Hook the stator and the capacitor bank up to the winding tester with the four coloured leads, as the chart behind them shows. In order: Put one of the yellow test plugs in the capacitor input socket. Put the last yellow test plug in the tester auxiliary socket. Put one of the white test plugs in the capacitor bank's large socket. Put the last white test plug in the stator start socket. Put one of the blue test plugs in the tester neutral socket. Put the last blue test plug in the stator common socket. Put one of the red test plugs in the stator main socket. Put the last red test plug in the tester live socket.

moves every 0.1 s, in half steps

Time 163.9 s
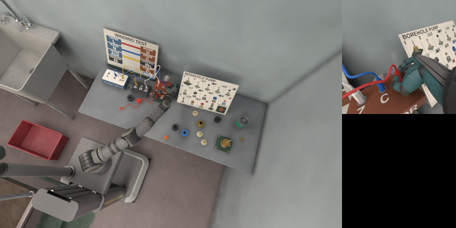C572 R504815408470553579592495539002t517528589i517548591m506538553e450764303

Rt500514493i501485490
hold
hold
hold
hold
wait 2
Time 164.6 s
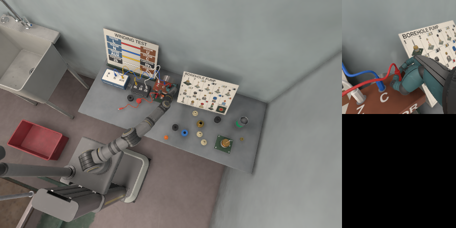C572 R504816408470553579592495539002t519529589i516549592m506538553e450765302

R502508500
R504498501
R504494501
hold
hold
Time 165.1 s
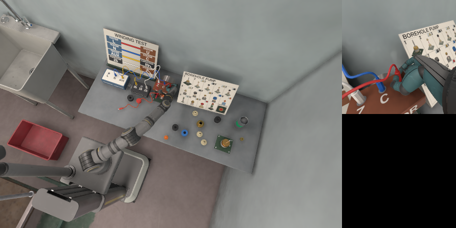C572 R504815408470554578592495539002t517529590i515548592m506538553e450764303

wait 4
Rt500507497i502492496
R502500500t500501500i500499500
Rt500499500i499501500
R500502498t500499500i499502500
R504498491t500498499i500502499
